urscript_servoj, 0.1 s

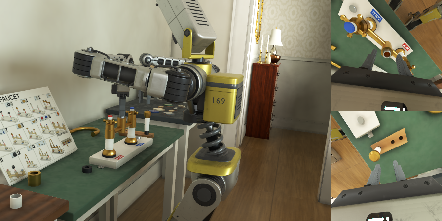R joints 95 74 -89 111 -87 95 -42, 391 -346 182, 0 0 -100, 98 -19 0, 35. L joints 99 13 -91 106 -81 89 -58, 351 -16 189, 0 0 -100, -50 87 0, 54. Torso joints 402. Base. Camera -290 1269 502, 32 -92 -20, -94 -34 6
servoj([1.6643, 1.2911, -1.5596, 1.9372, -1.5120, 1.6596, -0.7272]) # right
rq_move(174) # right
servoj([1.7347, 0.2332, -1.5937, 1.8424, -1.4154, 1.5470, -1.0112]) # left
rq_move(129) # left
set_torso([0.402])
set_base([0.000, 0.000, 0.0000])

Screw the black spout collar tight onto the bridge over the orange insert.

servoj([1.7430, 0.2332, -1.5856, 1.8401, -1.4050, 1.5549, -1.0037]) # left
rq_move(124) # left
